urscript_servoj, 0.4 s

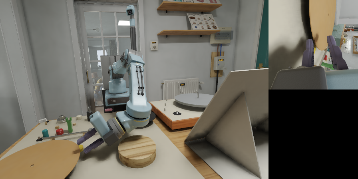R joints -11 74 -19 61 -77 68 16, 750 -149 49, 16 -89 -42, 8 -41 91, 26. Torso joints 591. Base. Camera 1112 -64 287, -96 19 -19, 20 98 -5
servoj([-0.1862, 1.2967, -0.3360, 1.0624, -1.3506, 1.1825, 0.2719])
rq_move(163)
set_torso([0.591])
set_base([0.000, 0.000, 0.0000])

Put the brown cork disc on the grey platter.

servoj([-0.1316, 1.3360, -0.3105, 1.0189, -1.3961, 1.1690, 0.2937])
rq_move(195)
